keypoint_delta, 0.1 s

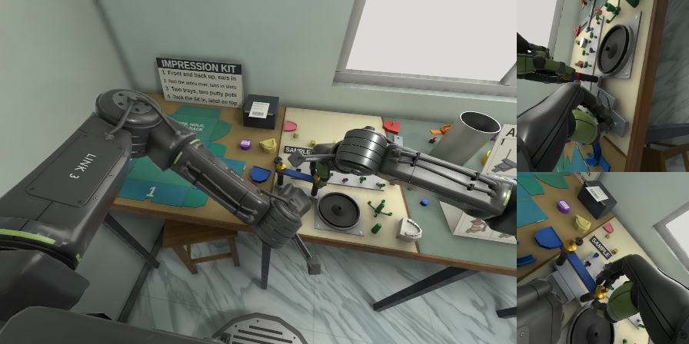R 156 466 367, 4 100 -1, -5 1 100, 26, tips 15 26 124, 24 68 126, 6 66 126, -10 41 60, -22 40 55. L 69 533 301, -26 90 34, -76 2 -65, 0, tips 11 -40 123, 23 -44 121, 7 -52 124, -10 -41 61, -22 -40 55. Base. Camera 561, 0 77 64, 100 0 0

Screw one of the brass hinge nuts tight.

R496501499503501507503500497t500504500i500496500m500495499r500499504l501499503 L496512499498499499498499499t501497499i504491504m500501500r500500500l501500500 B500500500
